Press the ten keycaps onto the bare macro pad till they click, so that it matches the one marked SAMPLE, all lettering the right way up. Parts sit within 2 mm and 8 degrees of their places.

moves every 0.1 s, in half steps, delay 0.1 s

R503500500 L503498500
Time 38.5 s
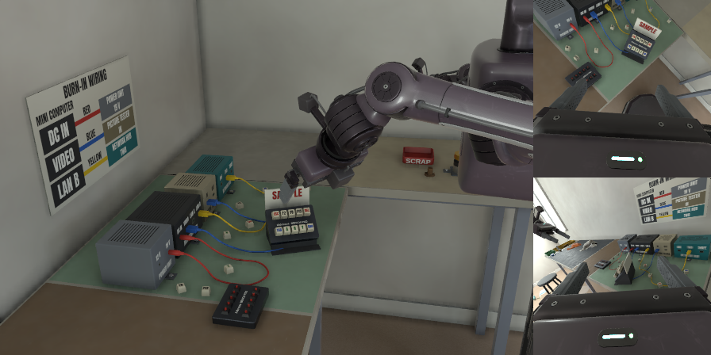C524 R569607595413507452454523586110e685633587 L515605471478573565587485547110e600562392

R503496500 L503494500
R503486500e500488500 L503486500e500486500
R503472500e500472500 L503474500e500472500
R503462500e500460500 L503462500e500462500
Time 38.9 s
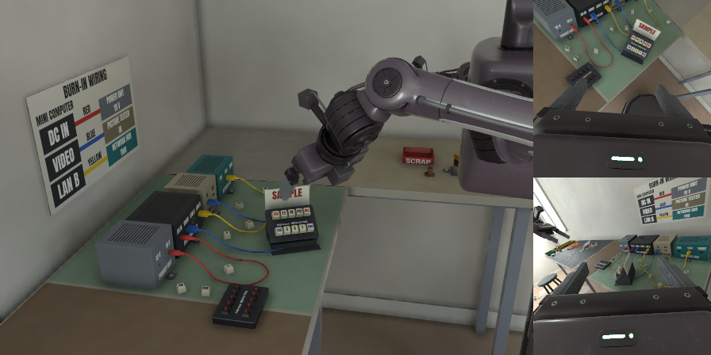C524 R569604595413507452454523586110e685632587 L515603471478573565587484547110e600561392

R503454500e499458501 L503452500e500458500
R503448500e497458506 L503446500e499456501
R500452500e498460504 L503452500e499458501
R500458500e500460500 L501458501e500460500
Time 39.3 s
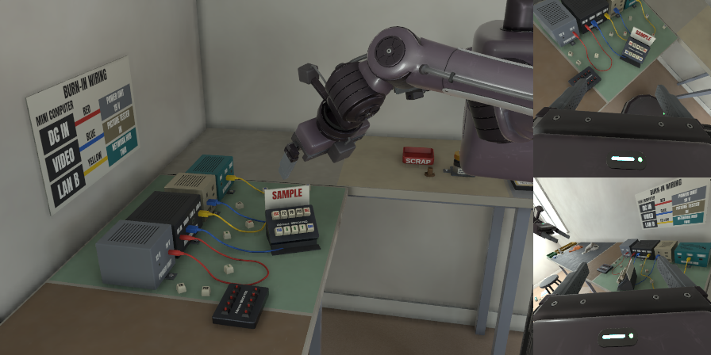C524 R569594595413507452454523586110e685623587 L515592471478573565587485547110e600552392

R503460500e501460499 L500460500e500460500
R503458500e500462500 L501458499e500462500
R503460500e499462499 L503462500e500464500
R503462500e500460497 L503462500e500462500
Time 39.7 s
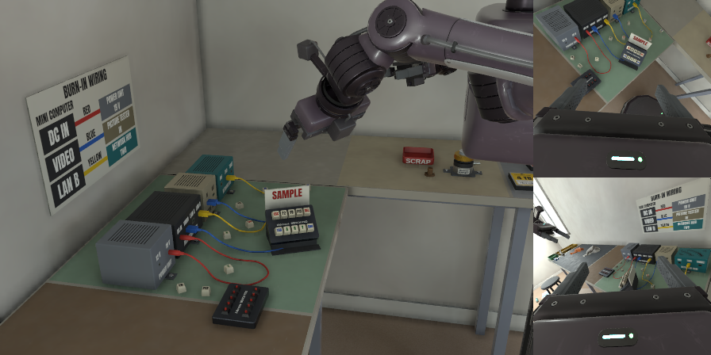C524 R569585595413507452454523586110e685614588 L515583471478573565587484547110e600543392

R503460500e501458499 L503458500e500458500
R503460500e501458499 L503458500e500458500
R503458500e500458500 L503458500e500458500
R503458500e500458500 L503458500e500458500
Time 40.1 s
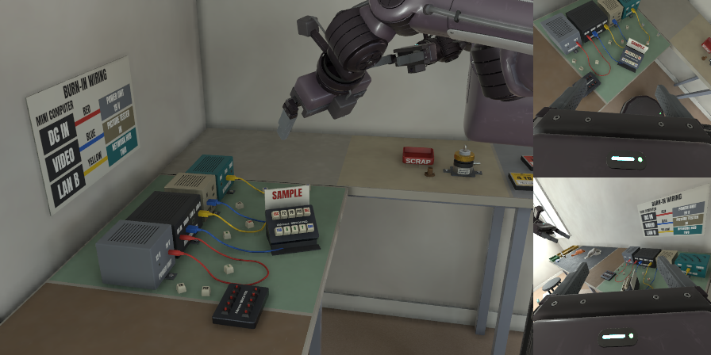C524 R569576595413507452454523586110e685605587 L515575471478573565587484547110e600534392

R503458500e500458500 L503458500e500458500
R503464500e502458496 L503464500e500458500
R503476500e503462494 L503474500e503464500
R503488500e502480496 L503488500e503480500
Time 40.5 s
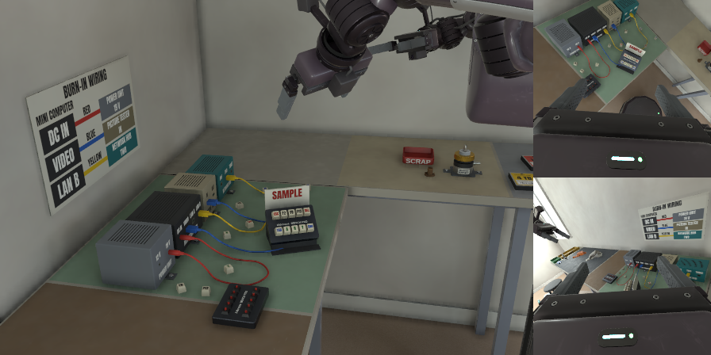C524 R569568595413507452454523586110e685596587 L515566471478573565587484547110e600525392

hold
hold
hold
hold
B501502502
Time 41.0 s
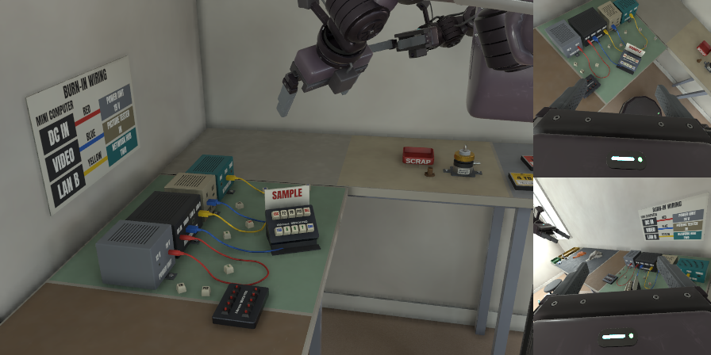C524 R569567595413507452455523586110e685593586 L515566471478573565587484547110e600523392

B504508510
B509518523
B515529537
B519539548
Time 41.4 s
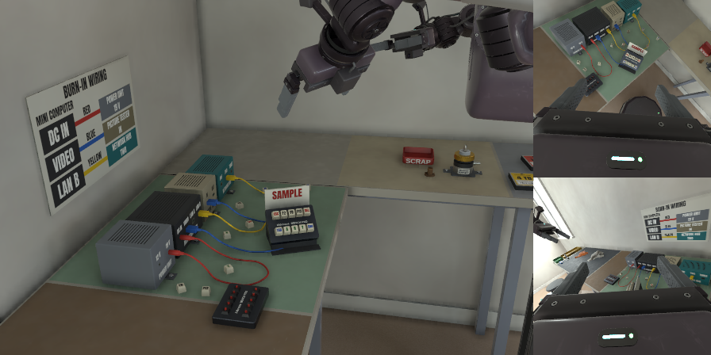C524 R565567592414507449452523584110e680593586 L515565466476573563585485550110e601523389

B523548558
B525554565
B526557570
B526558572
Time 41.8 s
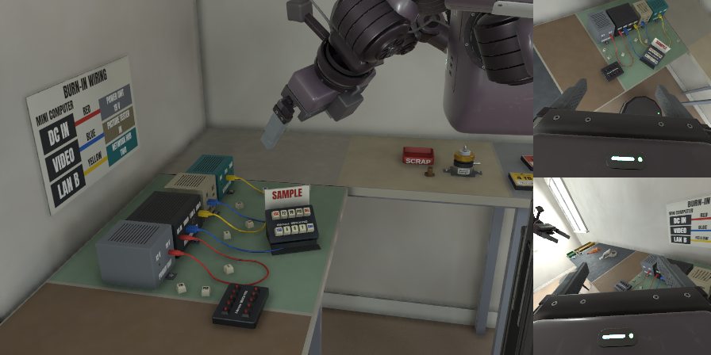C524 R535567562424507435438523575110e650593577 L507566430466573559576484564110e606523370

B526557571
B524554567
B522549561
B520542553
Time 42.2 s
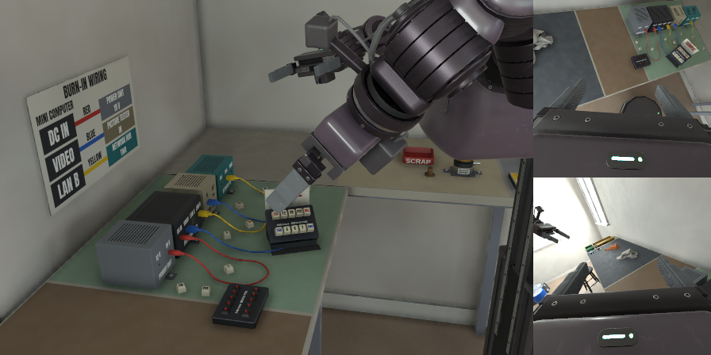C524 R507567521440507420423523560110e616593560 L508566385454573550560484578110e618523349

B517534542
B512524530
B506513516
hold
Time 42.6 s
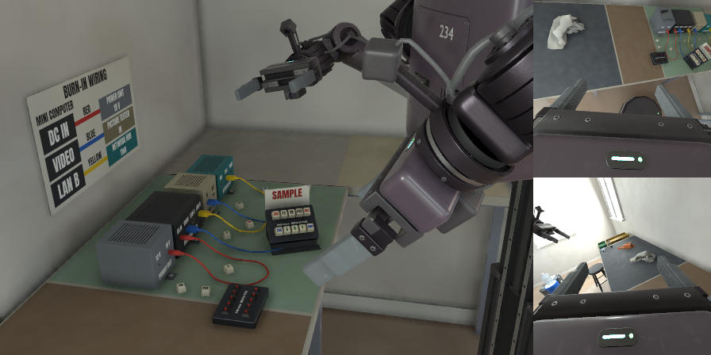C524 R494567491451508413416523549110e597593546 L513566357448573544549484586110e628523337

hold
hold
hold
hold
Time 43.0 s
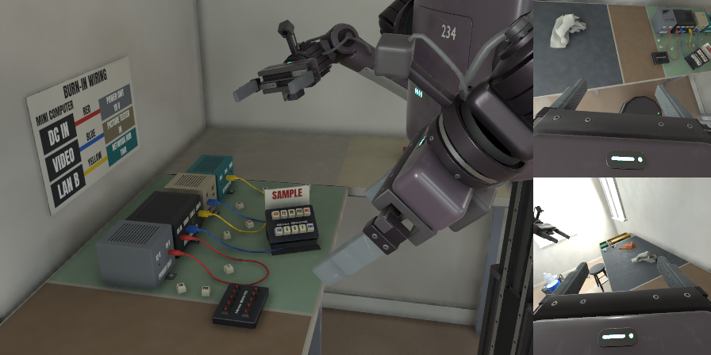C524 R494567492452507413416523548110e597593545 L515565358447573543549485586110e628523336

hold
hold
hold
hold
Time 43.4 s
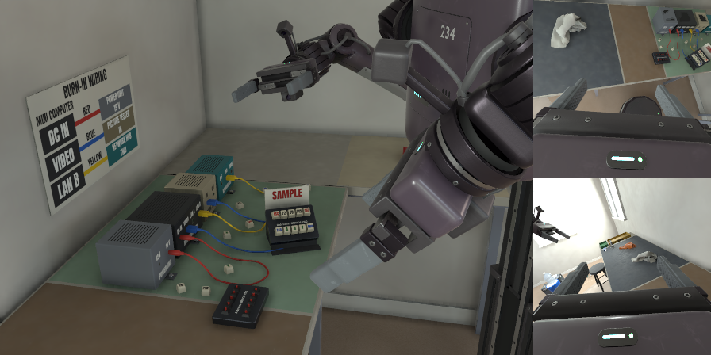C524 R494567490452507413416523548110e596593545 L514566356447573543549484586110e628523336

hold
R494518503507498493460
R484538501518496484460
R476558506525494474460
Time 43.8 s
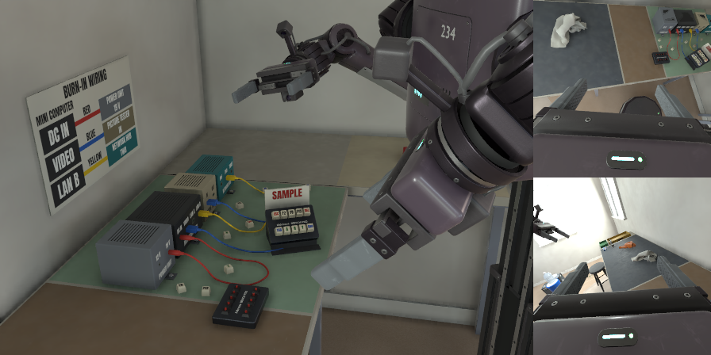C524 R494568491452508413416523549110e595593547 L514566357447573543549485586110e628523336

R470574515534494469500
R468582524542496466460
R471580533545500466460
R472578543545504469460
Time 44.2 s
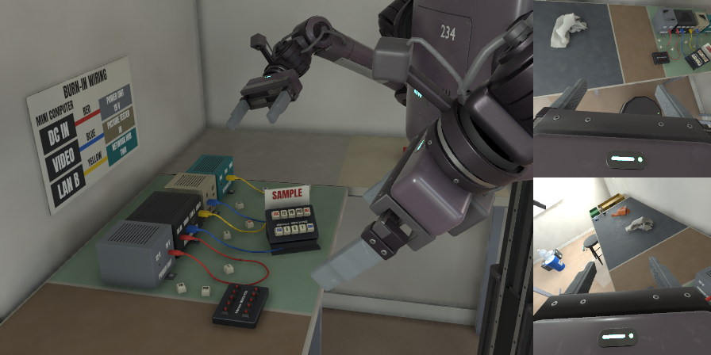C524 R488582492460536416419529551085e582582563 L514566357447573543549484586110e628523336

R474574551546506470469e430408557
R477572560546510470500e430396549
R477572566546512473500e431404534
R476570571545516475500
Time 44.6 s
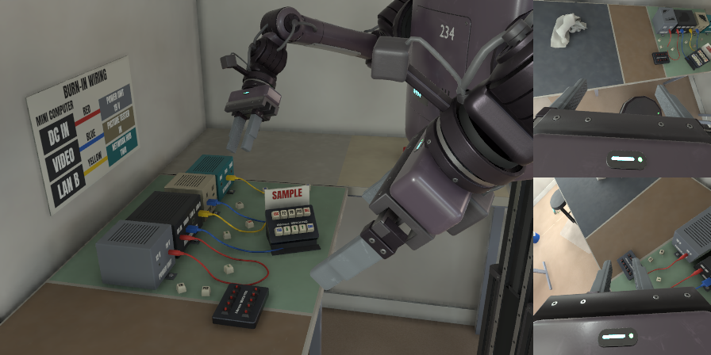C524 R480601504472574439429527565032e566563576 L514566357447573543549484586110e628523336

R479568577546520476500
R484568586545524480500
R488568590542528483500
R494566596540534487500
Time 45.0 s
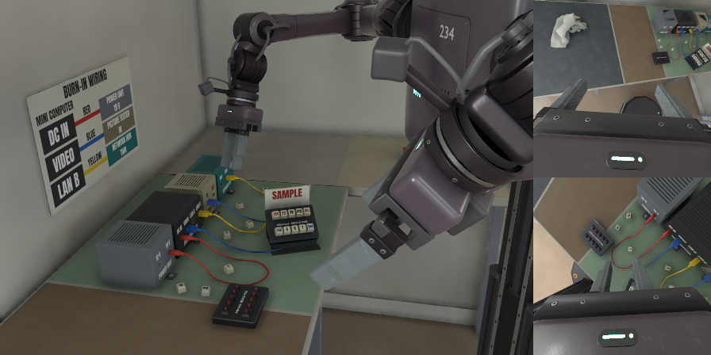C524 R475615519480592467441516579032e552547578 L514566357447573543549485586110e628523336

R499562602537536490500
R506556606531538495500
R513552608528540501500
R523546607525542504500
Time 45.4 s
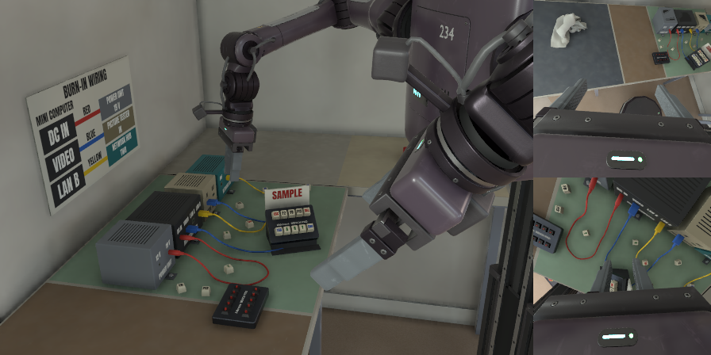C524 R474629540485599499464495593032e545540577 L514566357447573543549485586110e628523336

R530540606521544508500
R536534600517542512500
R542530592514540512500e568554502
R548526587509542513500e578556496
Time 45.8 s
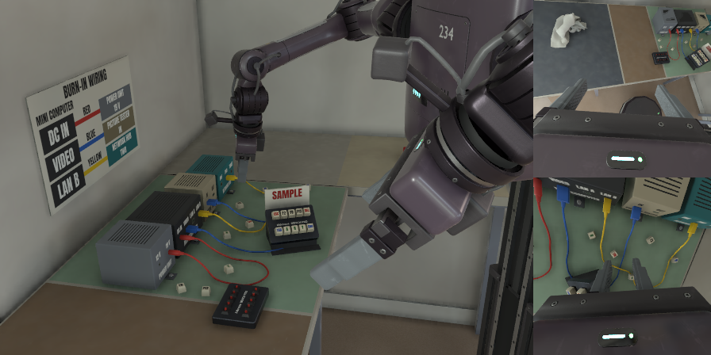C524 R478639564485597521496478597032e554549578 L514566357447573543549484586110e628523336

R552524582507544516500e594572483
R560524576504546519500e603580469
R569526567501546521500e606580453
R575530556498548524500e608578437
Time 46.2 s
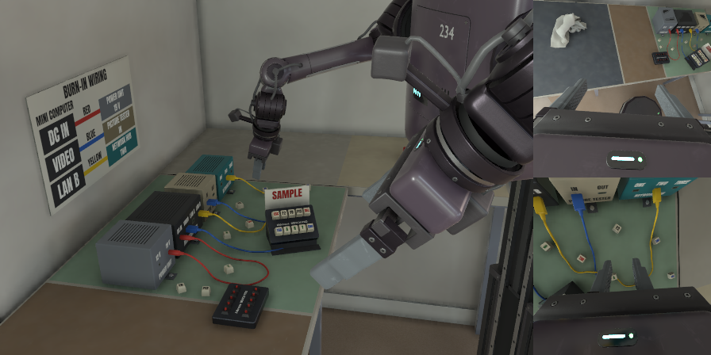C524 R488646583483593532530474592032e573564575 L514566357447573543549484586110e628523336

R578532542495550524500e599564430
R578534522492550524500e587542432
R572536507489546524500e576538429
R555532498488536519500e558540430
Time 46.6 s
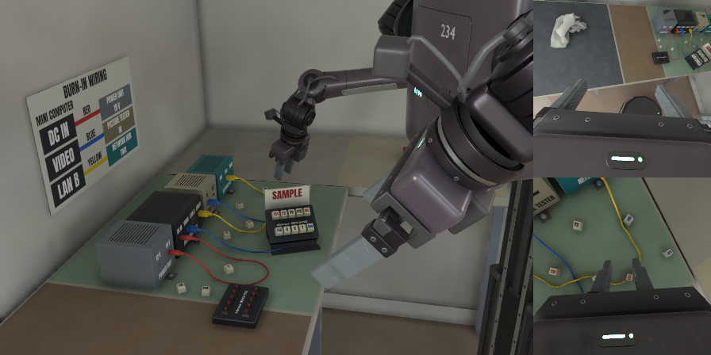C524 R506654595480591535569487571032e595577561 L514566357447573543549485586110e628523336

R537522493491526514500e536530445
R519512494496514507500
hold
hold
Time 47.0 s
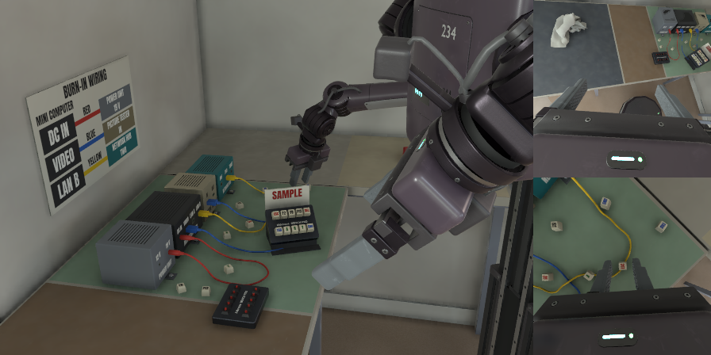C524 R515659594477591534583500556032e604583549 L514566357447573543549484586110e628523336

hold
R501518499500502500500
R502534496500504500500
R502540496500506500500
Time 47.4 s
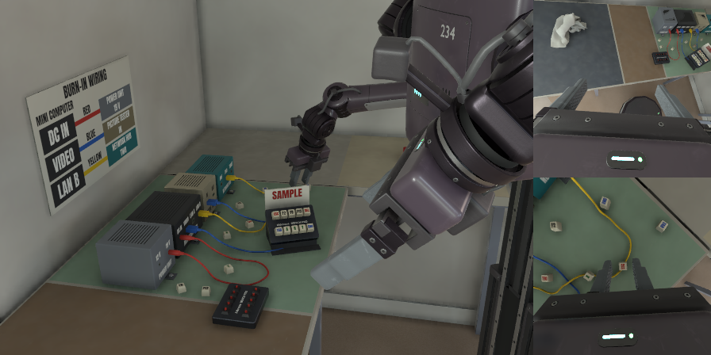C524 R515660594478591534583500555032e604584549 L514566357447573543549485586110e628523336

R501538499
R501522499501502501500
R500506500
hold
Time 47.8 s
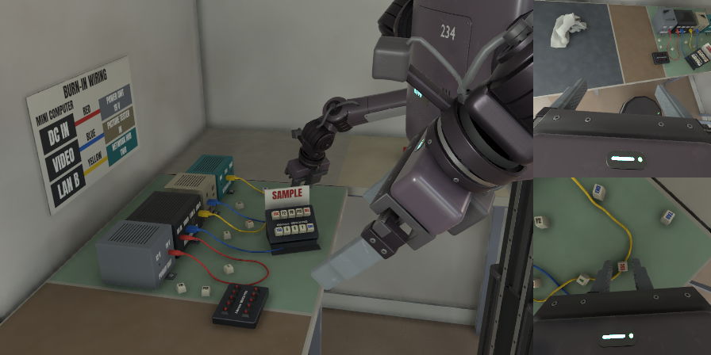C524 R515668593479591535585500553032e603585549 L514566357447573543549485586110e628523336

hold
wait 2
R501510499
R501522499
R501526499
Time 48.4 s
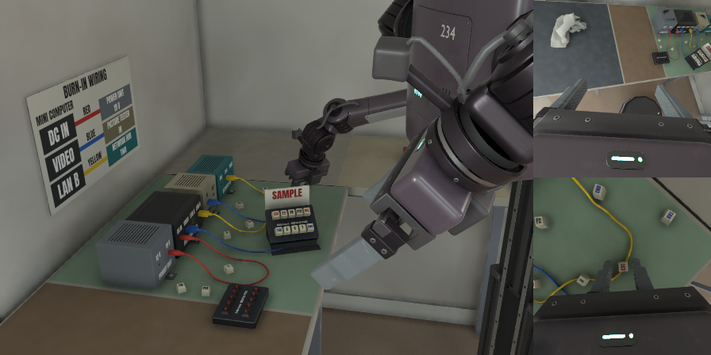C524 R515669593478591535585500553032e603585549 L514566357447573543549485586110e628523336

R501524499
R501516501
R501508501
R500502500497500500500
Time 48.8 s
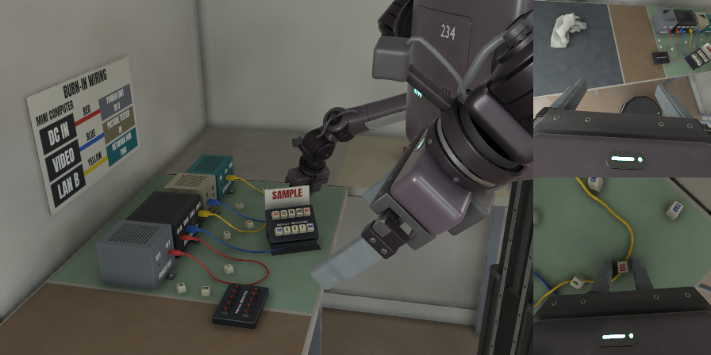C524 R515674593478591535585500552032e602585550 L514566357447573543549485586110e628523336

hold
R503500500500500500500
R503500500500500500468
R501500499500500500500
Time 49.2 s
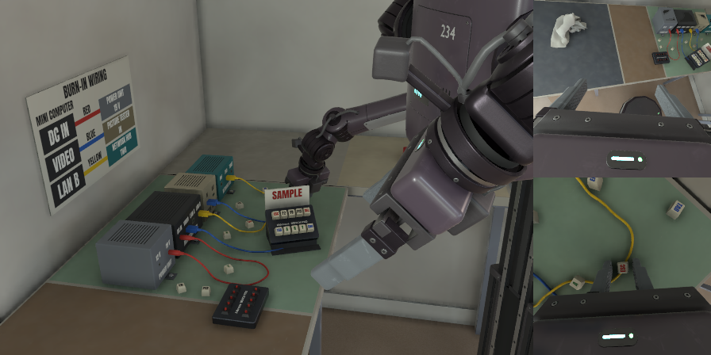C524 R515674593479592534585500553032e602586550 L514566357447573543549485586110e628523336

R500498500
hold
hold
hold
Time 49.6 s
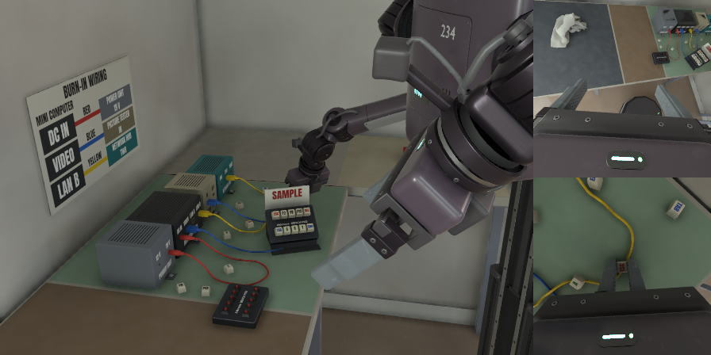C524 R515674593479592534585500553017e602586550 L514566357447573543549485586110e628523336

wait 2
R501488501
R500472500
R495446494e507500493
R486422488500502500500e503506492
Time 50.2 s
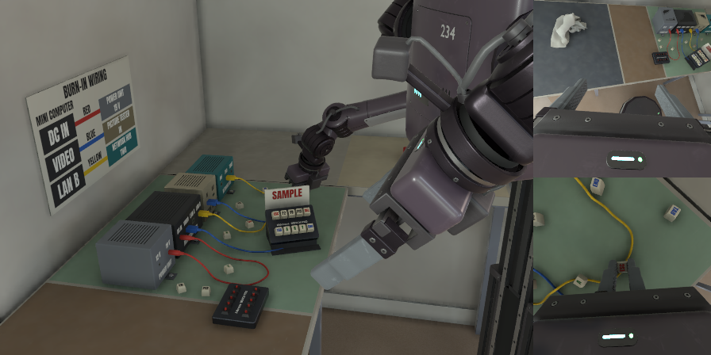C524 R515670593479592534585500553017e602585550 L514566357447573543549485586110e628523336

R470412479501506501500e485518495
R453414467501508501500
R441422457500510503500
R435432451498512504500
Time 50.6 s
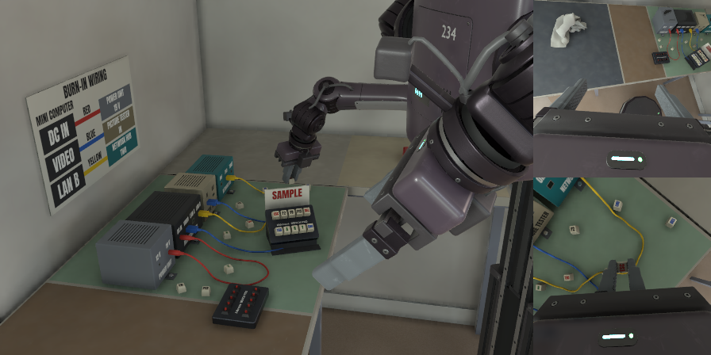C524 R509654588479591536587501550017e600589548 L514566357447573543549485586110e628523336

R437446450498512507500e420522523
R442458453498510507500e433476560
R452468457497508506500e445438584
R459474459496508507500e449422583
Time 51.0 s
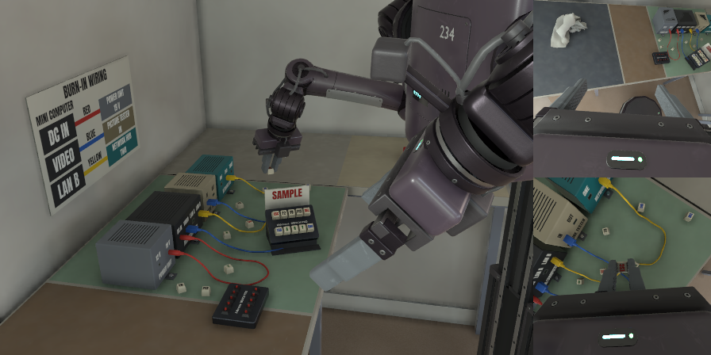C524 R494640576477590537591506542017e584592554 L514566357447573543549484586110e628523336

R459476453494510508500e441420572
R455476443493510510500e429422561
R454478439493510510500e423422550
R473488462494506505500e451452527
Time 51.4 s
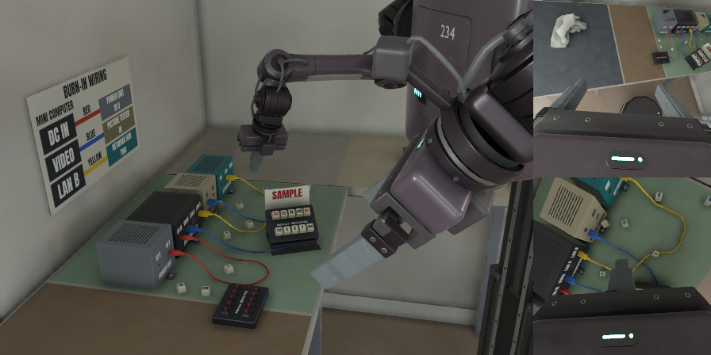C524 R484636565474590535593513535000e571574570 L514566357447573543549485586110e628523336

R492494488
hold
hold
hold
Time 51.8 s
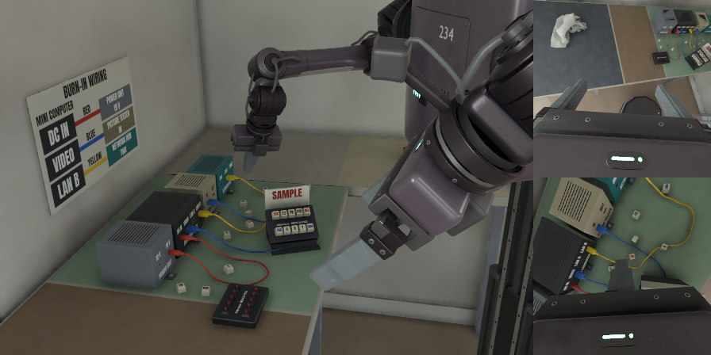C524 R482635562474590534593515533000e565568574 L514566357447573543549485586110e628523336

hold
hold
R500518506499492493532e493484507
R501538513496482484500e483464514
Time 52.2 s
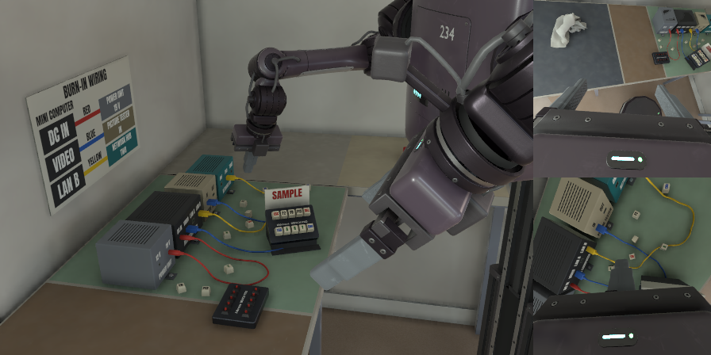C524 R482635562474591534593514534000e565568574 L514566357447573543549484586110e628523336

R501546521491470476500e468440519
R498546527487460468500e453436517
R498540527485458470500e452458507
R496532523487462474500e455474501
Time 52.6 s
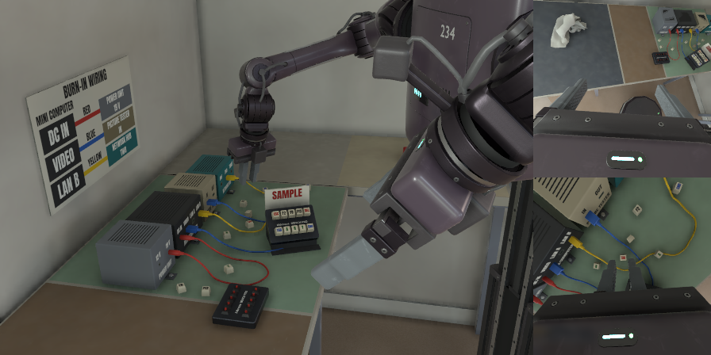C524 R481644566484596524585501552019e558557577 L514566357447573543549485586110e628523336

R499528523487464477500e458492496
R498526524487466480500e466518490
R501528521485468481500e475542485
R502532517485468481500e471546481
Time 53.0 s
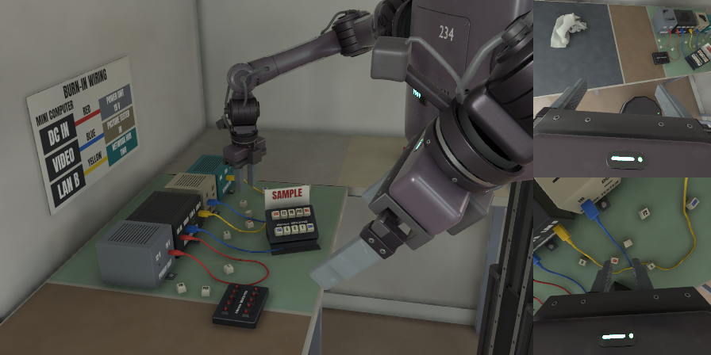C524 R480652572499599510565493576032e549556576 L514566357447573543549485586110e628523336

R499534517485468484500e461538479
R497536517484468485500e456532476
R498538516485472487500e453530473
R500538514488476490500e453530470
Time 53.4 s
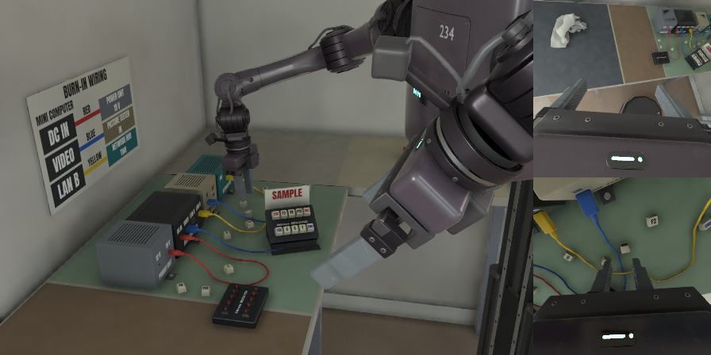C524 R480660577511599499544496589032e541564572 L514566357447573543549485586110e628523336

R501538510490482493500
R501536504494488497500
R501524501499494499500
R503510503
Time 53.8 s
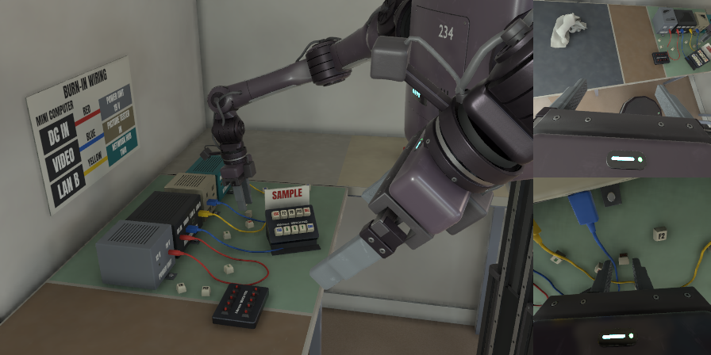C524 R479669578516598494533500594032e533570566 L514566357447573543549485586110e628523336

hold
hold
hold
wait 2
R504496499
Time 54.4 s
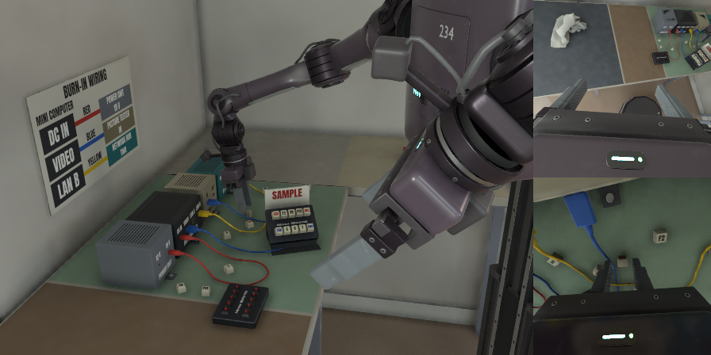C524 R479669579516599495533500594032e532571565 L514566357447573543549485586110e628523336

hold
hold
hold
R503508500500502500500
R504518499
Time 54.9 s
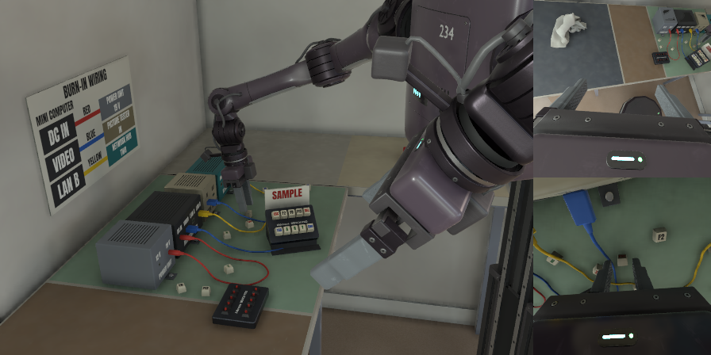C524 R479669579516599495533500594032e532571565 L514566357447573543549485586110e628523336

R504522499
R503520500
R501514499
R503508500
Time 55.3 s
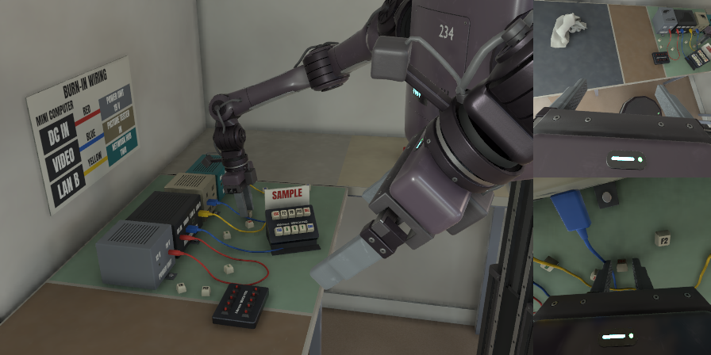C524 R480674579516598494534500594032e531573563 L514566357447573543549485586110e628523336

hold
hold
R501498499499500501468
hold
